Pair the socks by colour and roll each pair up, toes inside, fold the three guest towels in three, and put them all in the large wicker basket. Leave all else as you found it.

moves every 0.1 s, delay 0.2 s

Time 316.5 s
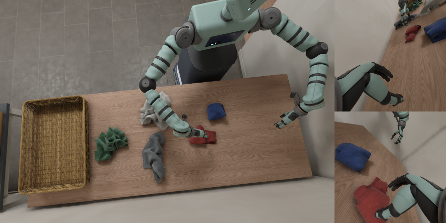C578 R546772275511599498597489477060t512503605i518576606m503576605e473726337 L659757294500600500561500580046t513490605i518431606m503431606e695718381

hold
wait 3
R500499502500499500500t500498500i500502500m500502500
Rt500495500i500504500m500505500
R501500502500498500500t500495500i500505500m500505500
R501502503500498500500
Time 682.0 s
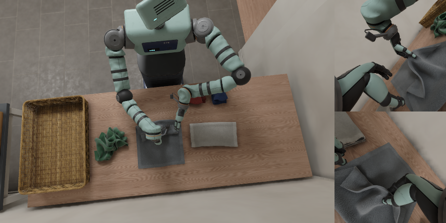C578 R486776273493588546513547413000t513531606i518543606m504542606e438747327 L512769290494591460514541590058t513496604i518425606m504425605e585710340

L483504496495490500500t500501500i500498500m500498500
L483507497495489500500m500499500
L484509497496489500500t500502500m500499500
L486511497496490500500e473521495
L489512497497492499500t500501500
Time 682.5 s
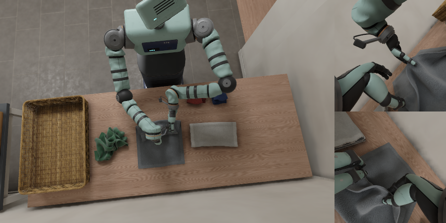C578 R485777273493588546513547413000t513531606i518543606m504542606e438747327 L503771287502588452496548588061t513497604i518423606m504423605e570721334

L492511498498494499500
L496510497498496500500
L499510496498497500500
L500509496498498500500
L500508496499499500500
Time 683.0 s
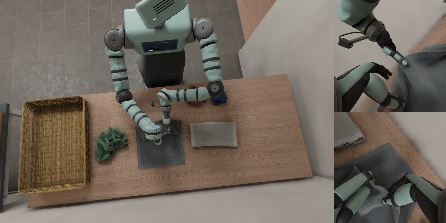C578 R485777273493588546513547413000t513531606i518543606m504542606e438747327 L498778284509586449486552584063t513499604i518423606m504423605e561730333

L500506496
L501504495
L502503494500501500500t500498500i500501500m500501500e498495498
L504501493500503500500t500495500e501491497
L506500494500504500500t500497500m500502500
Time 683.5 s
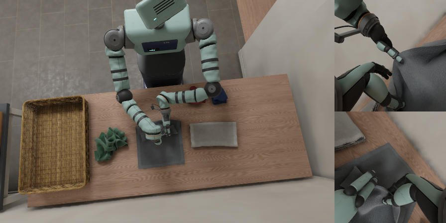C578 R485777273493588546513547413000t513531606i518543606m504542606e438747327 L499783281510585448485553584063t513499604i518423606m504423605e560730333

L507500497500505500500t500497500m500501500
L508500499500506500500t500493500i500504500m500503500
L508500501500509500500t500498500m500504500
L509500503500511500500t500498500i500504500m500505500
L508499503500510500500t500499500i500499500m500501500
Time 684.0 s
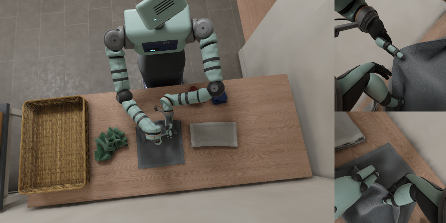C578 R485776273493588546513547413000t513531606i518543606m504542606e438748327 L502784278505585448493553585054t513492604i518426606m504426605e566726333

L506499503500507501500t500494500i500502500m500501500e509489501
L503499502500504500500t499500500m500501500e504493500
Lt500497500m500502500e501498500
Lt500503500m500501500
Li500501500
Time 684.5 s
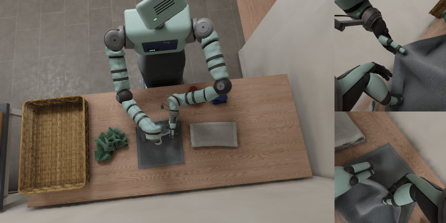C578 R485777274493588546513547413000t513531606i518543606m504542606e438748327 L505784279497585447505553585048t513489604i518429606m504429605e571722334

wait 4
Lt500497500i500501500m500501500
L500499502t500493500i500504500m500502500
L501500502500501501500t500497500m500504500
L501500502t500496500m500502500
L501500502501501500500t500499500i500502500m500502500
L501499502t500496500i500505500m500505500
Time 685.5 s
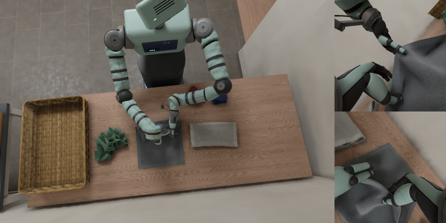C578 R485777273493588546513547413000t513531606i518543606m504542606e438747327 L505785279496585447505553585042t513487604i518433606m504432605e571722334

L501499503500501500500
L501499503501501500500t500496500i500506500m500505500
L501499502501501500500t500496500m500505500
L501499502501501500500m500501500
L501499503501501500500t500499500i500503500m500502500
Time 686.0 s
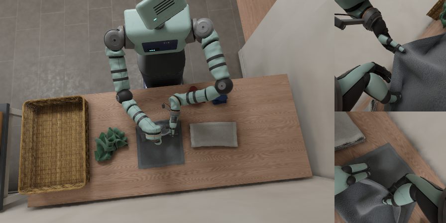C578 R485777273493588546513547413000t513531606i518543606m504542606e438747327 L506785280496586449507551586032t513483604i518439606m504438605e572721335

L501499503501501500500t499496500i500506500m500505500
L500499503501501500500i500505500
L500499502501501500500t500495500i500506500m500505500
L501499502502501500500t500495500m500505500
L501499503i500505500m500505500
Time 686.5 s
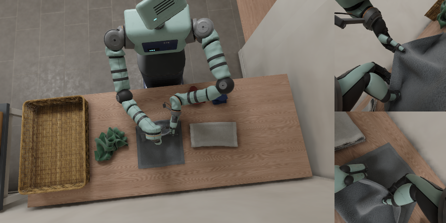C578 R485777273493588546513547413000t513531606i518543606m504542606e438747327 L506786281494587451508550586022t513479605i518445606m504444605e573720335

L500498503502501499500t500496500m500505500
L500498503502501499500t500495500i500505500m500505500
L500499503502501500500t500495500m500505500
L500499503502501500500t500495500i500505500m500505500
L500498503502501500500t500495500i500507499m500505500
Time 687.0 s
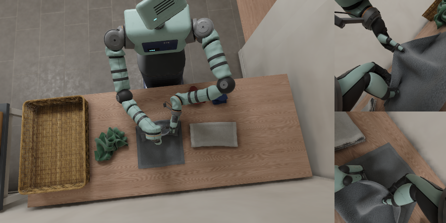C578 R485777273493588546513547413000t513531606i518543606m504542606e438747327 L506786282494589454510546588009t513472605i518451606m504451605e574718335

Lt500495500i500507499m500505500
Lt500494500i500507499m500506500
Lt500496499i500507498m500506499
Lt500494499i500505499m500502499
Lt500488496i499509497m500504497
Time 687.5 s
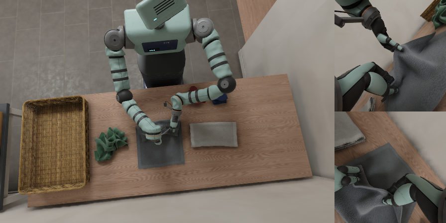C578 R485777273493588546513547413000t513531606i518543606m504542606e438747327 L507786283494590456511544589002t513470606i518455606m504456607e574718335

Lt501482494i498511496m500505497
Lt501479493i498513495m500507497
hold
Lm501506497
Lt501479493m501506497
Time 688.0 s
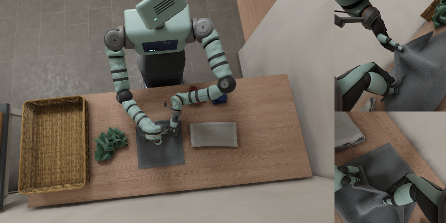C578 R485777273493588546513547413000t513531606i518543606m504542606e438747327 L507786283494590456511544589000t513470606i520457606m503458606e574718335

hold
hold
Lm501507497
hold
hold
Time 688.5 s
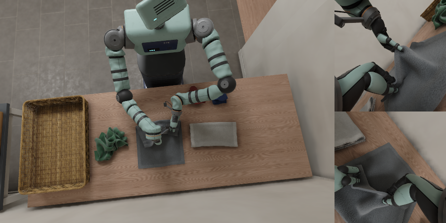C578 R485777274493588546513547413000t513531606i518543606m504542606e438747327 L507786283494590456511544589000t513470606i521457606m503458606e574718335

Lm500507496
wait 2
Li495513495
R499498501499500500500t501519494i499489496m500494497 L500498501501500499500
R499498500497500500500t501512496i500495498m499498498 L500497501
R499499499494500499500t500503498i500502499m499504499 L500496501502500500500e497492498
R499500499491500498500t500498498i500506499m500507499 L500494501504500499500e497488498
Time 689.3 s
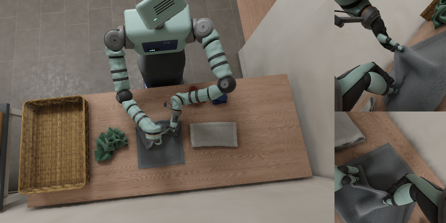C578 R485777273493589544513545412000t513531606i518543606m504542606e437748327 L507785283494590457511543589000t510470606i515456606m504459606e574717335

R499500499489499498500t500502498i500503499m500504499 L500492500505500499500
R499500499488500498500t500496499i500508499m500508500 L500492499506500499500
R499501499488500498500t500497500i500505500m500504500 L501493499506500499500
R498501499488500498500t500493500i500507500m500507500 L501492499506500499500
R498502499487500498500m500504500 L501491498507500499500
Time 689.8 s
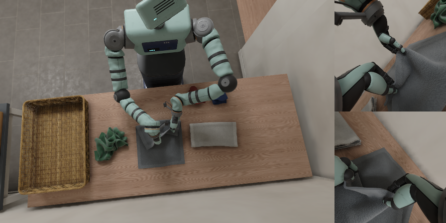C578 R485778271496597525515525404009t512529604i518551605m503551605e431754330 L507783283496594466512534593000t510470606i514456606m504459606e574710334

R497503500486501498500t500494500i500505500m500505500 L501491498508501498500
R495503500485501498500t500495500i500504500m500504500 L501491498509502498500
R495503500485501498500t500495500i500505500m500505500 L502491497509502499500
R494503500485501498500t500495500i500505500m500505500 L502492496510502499500
R494504501485501498500t500495500i500505500m500505500 L503494496510502498500e491483499
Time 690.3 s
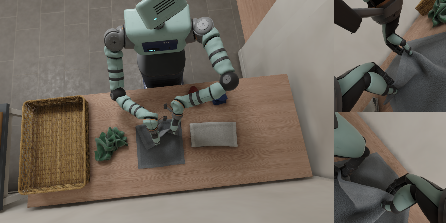C578 R483780269500600498514498401023t512521604i518557605m503557605e423760336 L508779281497598481515519597000t510470606i514457606m504459606e573702334

R493505501485501498500t500495500i500504500m500504500 L503494496510501498500
R491504500485501498500t500495500i500505500m500504500 L502494495512501498500
R490504501486501498500t500495500i500504500m500504500 L502495495511502498500
R490504501487501499500t500496500i500504500m500504500 L502496496509502498500
R490502500489500499500t500496500i500504500m500504500 L502498497507501498500
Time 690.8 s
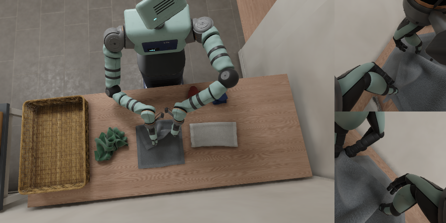C578 R479783268504595470512470405037t512515604i518565605m503564605e413766343 L509777279501600502518498598000t510471606i514457606m504459606e569694334

R490501500490500499500 L502498498505501499500
R489501501492500499500t501497500i500503500m500503500 L502499499504501499500
R489500501493500499500e486499505 L501499499503501499500
R489499500494500499500 L501499499503501500500
R489499500496500499500 L501500500503501500500
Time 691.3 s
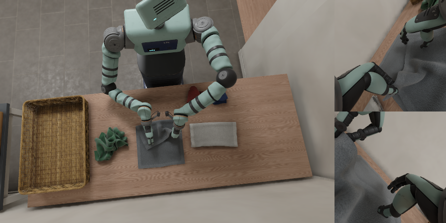C578 R473784267505588454511453412046t513510604i518569605m503569605e405768348 L510777277503599512520488597000t510471606i514457606m504459606e566693334

R489499500497500500500 L502500500
R490499500498499500500 L502500500501500499500
R489498500498498500500 L501499500502501499500
R489498500 L501499501
R490499500499499500500 L501499501
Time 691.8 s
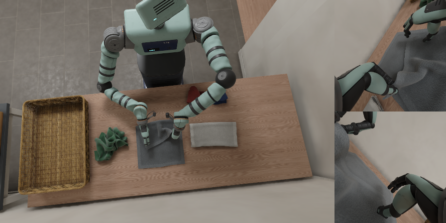C578 R467784267507586449512448415047t513510604i518569605m503569605e399767350 L511777277504599516522483596000t510471606i514457606m504459606e566695333

R493499500 L501499501501500500500
R496498500500499500500
hold
R500498501
hold
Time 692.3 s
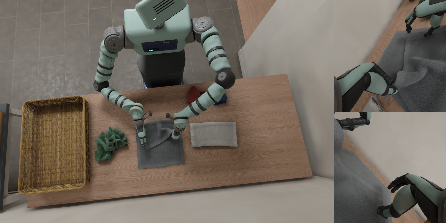C578 R464784266508585448513448416047t513510604i518569605m503569605e396765351 L511778277504598518522482596000t510471606i514457606m504459606e566695333

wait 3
R501499501 L501499501
hold
R501498501
L501498502
hold
hold
R501496499502498500500i500499500 L500498501499501500500
R502493497505497501500t500502500
R503491496509495502500t500501500i500498500m500498500 L501497502500502500500
R504490495511493502500t500502500i500498500e497476479 L501496502499503500500
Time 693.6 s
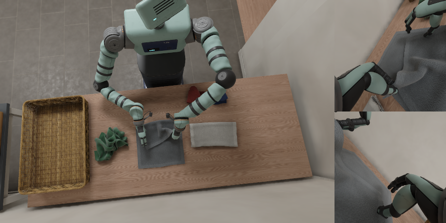C578 R464784266509586450515450415047t513510604i518569605m503569605e396763349 L511777277504598517523483596000t510471606i514457606m504459606e566695333

R506489495512493503500t500504500i500497500m500499500 L501496502499503501500
R506489494512493503500t500502500m500498500 L500496503499502501500
R507492494512492503500t500503500m500499500 L500496503499502500500
R507494495511492504500t500507500i500495500m500497500 L501495503499503500500
R508496495511492504500t500501500i500499500m500499500 L501495503500503500500
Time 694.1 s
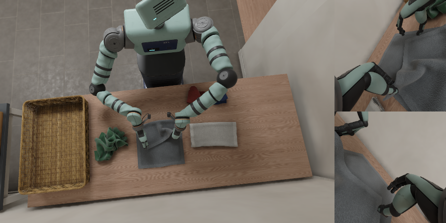C578 R467780263509595471528470409041t513513604i518566605m503567605e396751338 L511776277504599515527484595000t510471606i514457606m504459606e568694334

R510497495511491504500t500505500i500496500m500498500 L501495503500503500500
R511498494510491504500t499497500i500502500 L501495503499503501500
R511499494510491505500i500501500 L501495504499503501500
R512499494510491505500 L501494504500503500500
R513499495509491505500t500499500 L501494503500503500500
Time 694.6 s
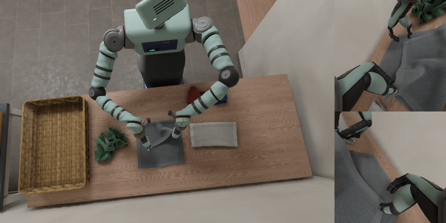C578 R472779260504600492545492411035t513516604i518563605m503565605e403742329 L512774278505599514533486593000t510471606i514457606m504459606e570693335

R513500496509491506500 L500494503500503500500
R513501497509491506500 L500494504499503500500
R513501499508491506500 L500495504499503500500
R513501500508491507500 L501495504500503500500
R513502501508491507500t500505500i500498500m500499500 L501495504500503501500
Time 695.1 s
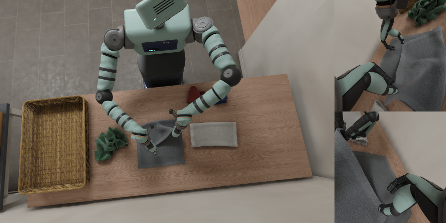C578 R479780257492599510560513421038t513514604i518564605m503565605e417736323 L512772279506599513538486591000t511471606i514457606m504459606e572692336

R513503502508491507500t500501500i500499500 L501495504499503501500
R513505504507491508500t500504500i500498500 L500496504499503500500e501498501
R513506505507491508500t500499500i500500501 L500496504499503500500e501498501
R510504505505493506500 L500496503e501501500
R507502505503495504500 L500496502500502500500e501502500
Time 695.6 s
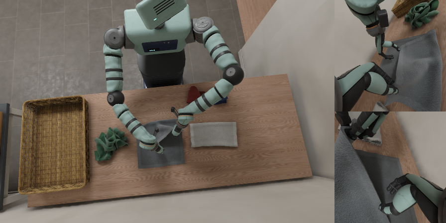C578 R485783258475594523569533436034t513517604i518563605m503564605e437731320 L512770281506599511544487589000t511471606i514457606m504459606e574691337

R503501504502497503500 Le500501500
Ri500500499
R499498502
hold
hold
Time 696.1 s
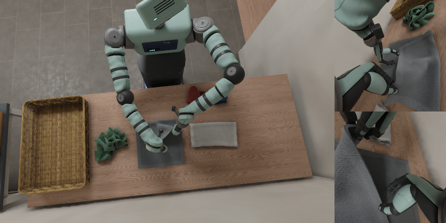C578 R488785259468591526571541443035t513516604i518563605m503564605e444729321 L512769281506599511546488588000t511471606i514457606m504459606e574690337

hold
hold
R498498503
R498498504
R498498504
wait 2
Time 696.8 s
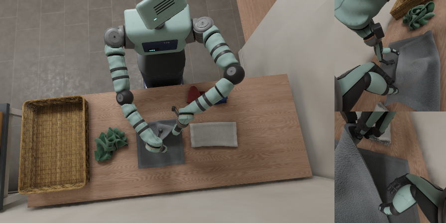C578 R488785259468591525571541442035t513516604i518563605m503564605e442729321 L512769281506599511546488588000t511471606i514457606m504459606e574690337

hold
R499499504500501500500t500499500
R497501506501501501500i500501500m500501500
R495502508502501502500
R493502509502502503500t500498500i500502500
R492502509502503502500m500501500
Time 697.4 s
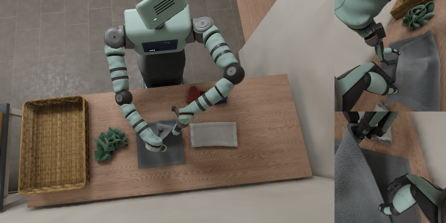C578 R487786261467591527570542442036t513515604i518564605m503564605e441730321 L512769281506599511546488588000t511471606i514457606m504459606e574690337

R492501509
R491499509500502500500
R490499509500503500500m500501500 L499498502499500500500
R489499508500503500500
R489499507500503500500
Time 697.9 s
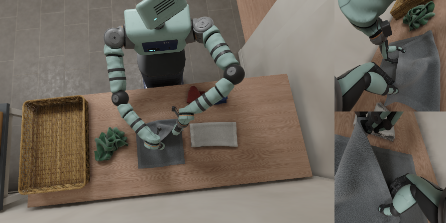C578 R482787265467589530566545440039t512513604i518565605m503565605e433733321 L512769281506599511546488588000t511471606i514457606m504459606e574690337

R489498505501503500500 L500499501
R489499503501503500500
R489499502500504500500
R488499500499505499500t500501500
R489498499499506499500t501500500m500499500
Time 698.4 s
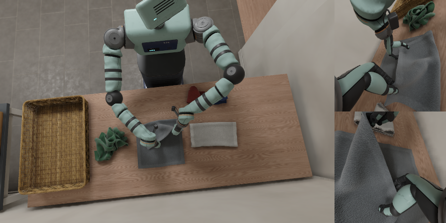C578 R477787267468589532562545436040t512513604i518565605m503566605e425735321 L512769281506599510546488588000t511471606i514457606m504459606e574690337

R488499498499507499500t500502500i500498500m500497500
R488499497498509499500t500503500m500499500
R489499496498510499500t500508499i500495500m500498500
R492499497498508498500t500504500m500496500
R496499498498505498500i500499500m500499500
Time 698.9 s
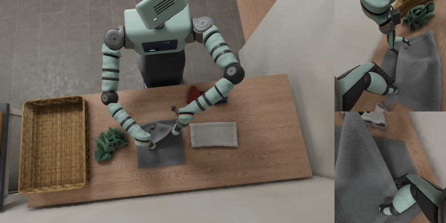C578 R470788265475591534553542427036t513515604i518564605m503564605e419736322 L512769281506599510546488588000t511471606i514457606m504459606e574690337

R499498498498503499500t500505500i500497500m500497500
R500498499498502499500t500503500i500496500m500496500
R501498500498502499500t500503500
R502498500t500503500i500496500m500495500
R502498499i500496500m500495500
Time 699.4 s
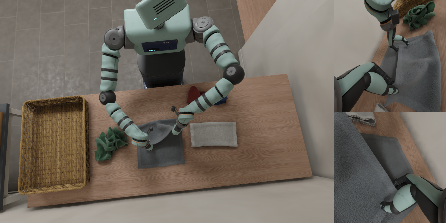C578 R469788263480592533548538421025t513522604i518558605m503560605e417736323 L512769281506599510546488588000t511471606i514457606m504459606e574690337

R501498499499501500500t500503500m500495500
R501498499t500503500i500496500m500495500
R501498499500501500500t500503500i500496500m500495500
R501498499t500503500m500495500
R501498499t500503500i500496500m500495500
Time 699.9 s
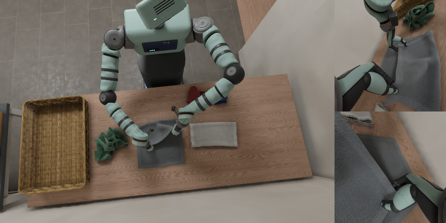C578 R470788262481593532547537420015t513525604i518553605m503553605e419736322 L512769281506599510546488588000t511471606i514457606m504459606e574690337

R501498500500501500500t500504500i500496500m500495500
Ri500496500m500495500
R500498501t500504500i500496500m500495500
Rt500504500i500496500m500495500
Ri500496500m500495500
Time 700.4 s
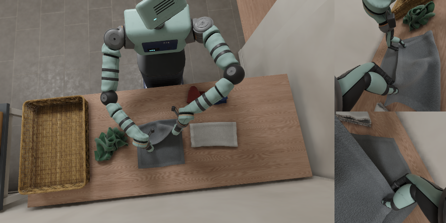C578 R471788261482593533546537419004t513530604i518547605m503545605e420736322 L512769281506599510546488588000t511471606i514457606m504459606e574690337

Rt500505500i500495500m500494500
Ri500495499
Rt500507500i500494499
Rt500507498i499496499m501496498
Rt500513496i499493498m501494497
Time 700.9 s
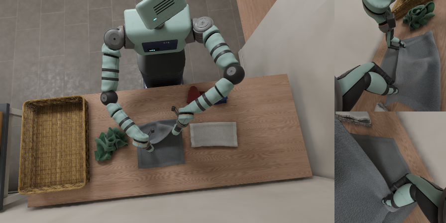C578 R471788261482593533546537419000t513530606i518543606m503541607e420736322 L512769281506599510546488588000t511471606i514457606m504459606e574690337

Rt501518493i498489495m501492495
Rt501520493i498488495
R501498501
R501498500
hold
hold
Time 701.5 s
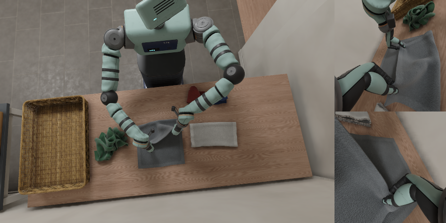C578 R471788261482593533546537419000t512531606i515542605m503541607e421736322 L512769281506599510546488588000t511471606i514457606m504459606e574690337

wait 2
R498495503499501500500 L500498502500499500500
R497491505498502499500 L500498502500498500500
R495488507497503499500 L500498503500497500500
R493486508497504498500 L499498504499496501500
R493485509497504498500 L499498503499496501500
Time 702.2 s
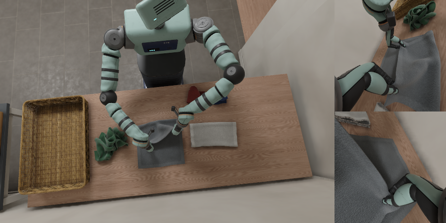C578 R470786262483594531545535418000t512531606i515542605m503541607e416735323 L512769281505599511544488589000t511471606i514457606m504459606e574690337

R494485509497504499500 L500498503500496500500
R493486509497505499500 L500498504500496500500
R493487510497504498500e483495503 L499498504500496500500
R494488512496504498500 L499498503500497500500
R493488513496504498500 L499497504500497500500
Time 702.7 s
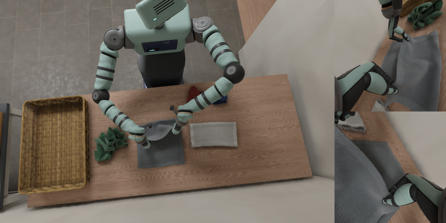C578 R466779266488596526538528412000t512531606i515542605m503541607e406733325 L512769283504599510537489592000t511471606i514457606m504459606e574688337

R493487515496503498500 L499497505500497500500
R493487517495503498500 L499498505500497500500
R493488518495503498500 L499497505499497500500
R493489518495503499500 L499497505499497500500
R494490517496503499500 L499498505500497500500
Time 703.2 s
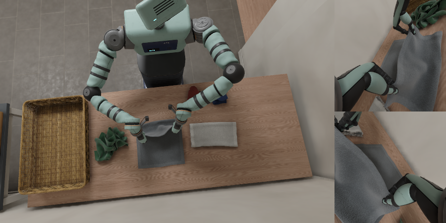C578 R463773273494598517533518408000t512531606i515542605m503541607e394732329 L511769284503599510531489594000t510471606i514457606m504459606e573687337

R494490514497503498500 L498498504500497500500
R494492511497504499500 L498498503500496500500
R494495508498504500500 L498498503501495500500
R495499503501504500500 L498500500502494499500
R495502496504504501500 L497503496504493499500
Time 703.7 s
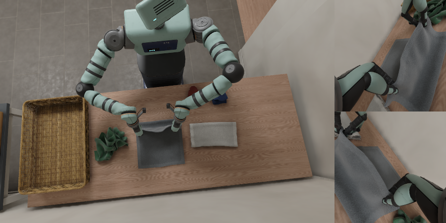C578 R459768280497599510527511404000t512531606i515542605m503541607e387730333 L510768286502599510525489596000t510471606i514457606m504459606e571686337

R496506490507504502500 L497507491507493499500
R497510487509504502500 L498511488508493498500
R498511487507503502500 L498511488507494499500
R499509489505502501500 L499510489506496499500
R500509490505501501500 L500510490505497500500
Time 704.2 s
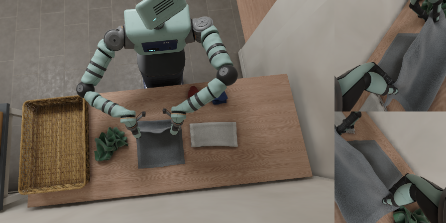C578 R456772276496598521520522404000t512531606i515542605m503541607e392730330 L508772282503598522512478597000t510471606i514457605m504459606e564690333

R501510490504501501500 L501509491504497500500
R500510490503501501500 L501510491504498500500
R500510490504501501500 L501511491504499500500
R501511491504501501500 L501512491503498499500
R501512492504501501500 L501512492503498499500
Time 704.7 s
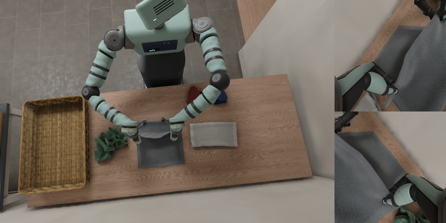C578 R456779270494595530517531406000t512531606i515542605m503541607e398732327 L508779276502595532507468594000t510471606i514457605m504459606e558699331

R501512493504501501500 L500512493504499500500
R501511493504501501500 L501512493504499500500
R501509495503501500500 L502509495503499500500
R502506497502501500500 L501506497502499500500
R501502499 L501503500
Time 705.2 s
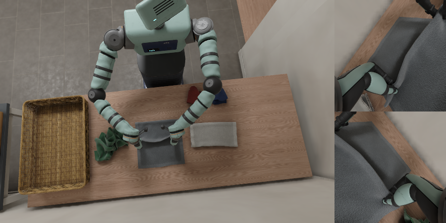C578 R456786265494592539515539409000t512531606i515542605m503541607e406734325 L508786271502592539504461592000t510471606i514457605m504459606e552709329

hold
hold
hold
R501498501497500500500t502519493i502489496 L501498501498500500500m500506497
R501499501495500499500t502515495i502491497m501495497 L501498500495500500500t504481494i502510496m500504497
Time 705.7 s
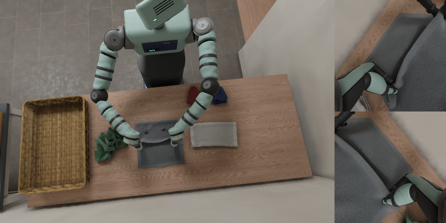C578 R457787265494591540514541410000t512531606i515542605m503541607e407735325 L509788270501591541503459591000t510471606i514457605m504459606e552710329

R500499501493500499500t501505497i502500499m500503498 L501498500493500500500t503492497i503502499m500496499
R500498501491500499500t499504499i501501500m500502499 L501498500491500500500t503494498i503500500m500497499e503492501
R500498501490500499500t499499499i501508500m500509499 L501498500490500501500t502500498i502493499m500492499
R501499500490500498500t499504499i501507501m500504500 L501498499490501501500t502497498i501497499m500497500
R501500500491500498500t500498498i501511498m500507500 L501498499490501501500t502503498i501491498m500491500
